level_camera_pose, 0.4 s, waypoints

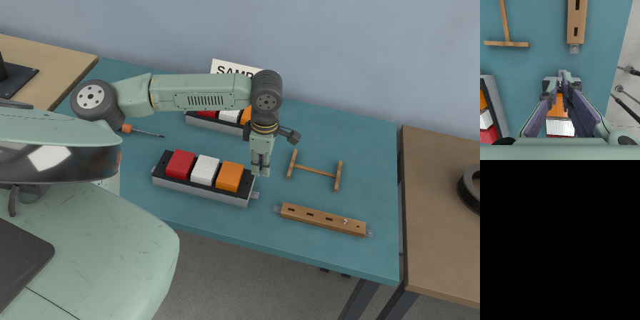R 129 783 771, 9 99 6, -24 8 -97, 8. Base. Camera 894, 7 70 71, 100 -10 0
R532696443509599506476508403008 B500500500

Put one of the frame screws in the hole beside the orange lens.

R526702445500600500476500403007
